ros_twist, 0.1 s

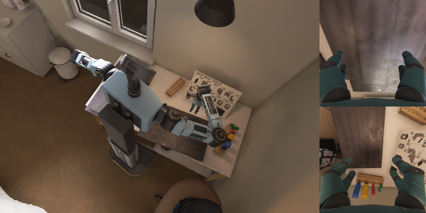R 390 -268 1105, 0 0 -100, 96 30 0, 85, tips 19 -50 131, 19 50 131, -19 50 131, -19 -51 131. L 203 305 870, 5 -1 -100, -19 98 -2, 112, tips 19 71 128, 19 -71 128, -19 -71 128, -19 71 128. Base. Camera -315 -355 2448, 36 19 -91, 62 -78 8

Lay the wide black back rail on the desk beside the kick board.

right_twist: {linear: {x: 0.000, y: 0.000, z: 0.000}, angular: {x: 0.00, y: 0.00, z: 0.00}}
right_gripper: {position: 0.084}
right_thumb: {thumb_x: 0.000, thumb_y: 0.000, thumb_z: 0.000}
right_index: {index_x: 0.000, index_y: 0.000, index_z: 0.000}
right_middle: {middle_x: 0.000, middle_y: 0.000, middle_z: 0.000}
right_ring: {ring_x: 0.000, ring_y: 0.000, ring_z: 0.000}
left_twist: {linear: {x: -0.011, y: 0.001, z: -0.078}, angular: {x: 0.02, y: 0.02, z: 0.00}}
left_gripper: {position: 0.112}
left_thumb: {thumb_x: 0.000, thumb_y: 0.000, thumb_z: 0.000}
left_index: {index_x: 0.000, index_y: 0.000, index_z: 0.000}
left_middle: {middle_x: 0.000, middle_y: 0.000, middle_z: 0.000}
left_ring: {ring_x: 0.000, ring_y: 0.000, ring_z: 0.000}
cmd_vel: {linear: {x: 0.000, y: 0.000}, angular: {z: 0.00}}
